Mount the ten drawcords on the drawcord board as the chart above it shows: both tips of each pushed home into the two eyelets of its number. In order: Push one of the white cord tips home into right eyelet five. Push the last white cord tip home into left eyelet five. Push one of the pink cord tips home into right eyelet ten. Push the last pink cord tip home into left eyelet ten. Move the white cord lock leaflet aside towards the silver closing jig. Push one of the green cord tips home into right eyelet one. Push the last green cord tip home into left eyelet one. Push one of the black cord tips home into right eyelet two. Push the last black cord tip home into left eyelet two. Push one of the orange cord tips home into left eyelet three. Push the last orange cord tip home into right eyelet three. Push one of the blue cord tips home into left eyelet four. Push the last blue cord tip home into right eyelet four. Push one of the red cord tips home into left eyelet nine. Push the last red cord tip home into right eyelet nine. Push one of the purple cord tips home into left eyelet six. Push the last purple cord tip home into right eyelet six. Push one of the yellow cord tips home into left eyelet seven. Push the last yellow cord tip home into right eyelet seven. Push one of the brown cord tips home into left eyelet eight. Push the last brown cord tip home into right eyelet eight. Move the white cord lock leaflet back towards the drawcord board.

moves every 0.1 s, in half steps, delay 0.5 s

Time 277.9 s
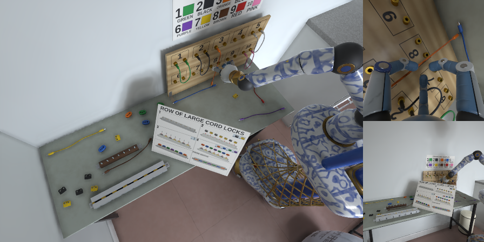C566 R560714415473562574424534444025t500479633i518510632m482510632e631618354

R500526514441566555500
R498516516441566549500
R498510514446562542500
R498508514452554533500
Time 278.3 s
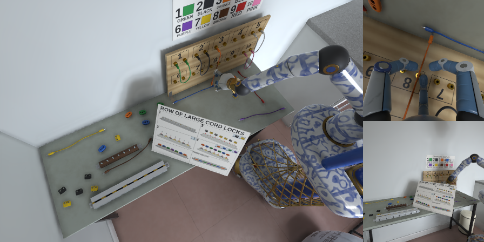C566 R561731413473570566404480481025t500479633i518510632m482510632e629624361

R499506510465540523500
R499504506478524513500
R500500502489510506500
R500500502
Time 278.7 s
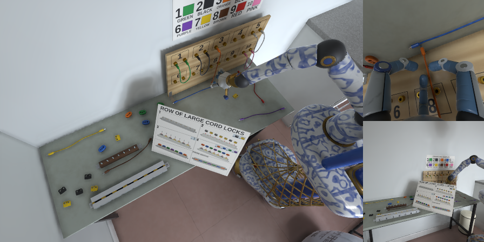C566 R560737415471583548424450541025t500479633i518510632m482511632e634626372

hold
R500500498500500500500
hold
hold
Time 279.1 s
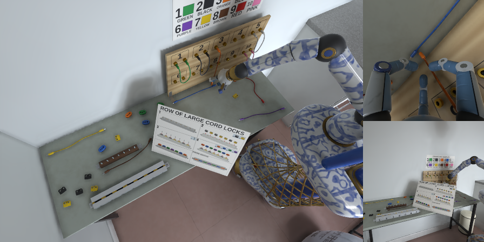C566 R560738416470588537446453569025t500479633i518510632m482510632e638628378

hold
hold
hold
hold
hold
